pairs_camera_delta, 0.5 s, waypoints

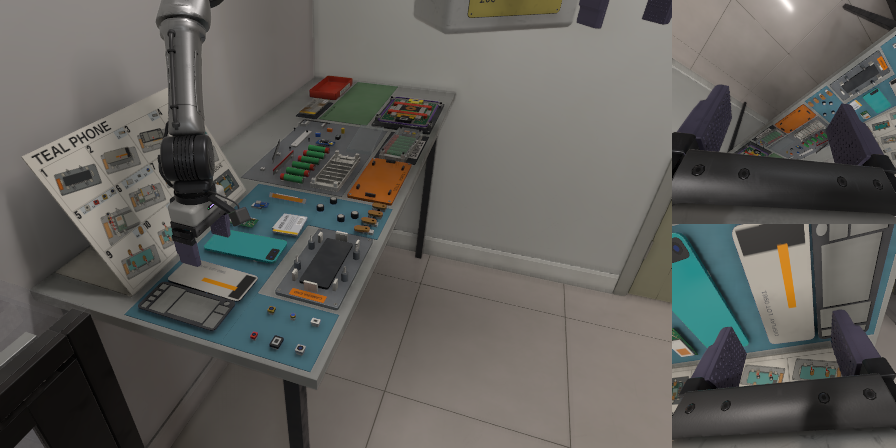R -239 35 868, 1 82 57, -38 53 -76, 84. L 383 -278 626, 0 83 56, -97 13 -20, 94. Base. Camera 1413, 0 -83 -56

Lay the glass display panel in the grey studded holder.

R: position x=+3 y=+54 z=+38 grip=-40 | L: position x=+0 y=+0 z=+0
